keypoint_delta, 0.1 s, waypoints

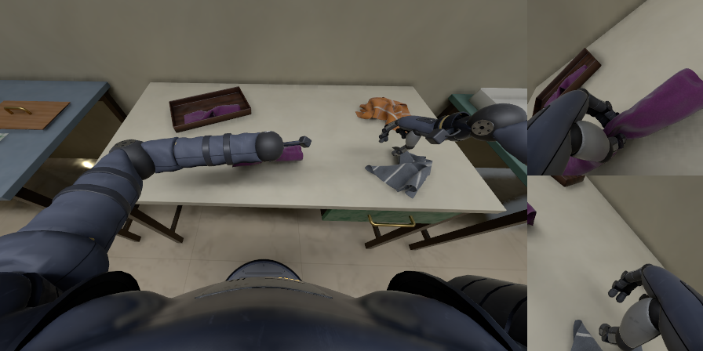R 408 425 388, -3 100 8, -33 -9 94, 40, tips 15 20 124, 24 74 125, 6 74 125, -10 40 66, -21 39 60. L 8 499 404, -1 100 9, 17 9 -98, 2, tips 16 -41 123, 23 -58 125, 6 -57 124, -10 -43 56, -22 -42 51. Base. Head 0 57. Camera 1403, 0 84 54, 100 0 0

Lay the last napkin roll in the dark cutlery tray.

R500500500501500495498500504t500500500i500500500m500499500r500500500l500500501 L462493506498500503500501494t501485494i499508497m499506497r500500500l501501501 B500500500 E502499
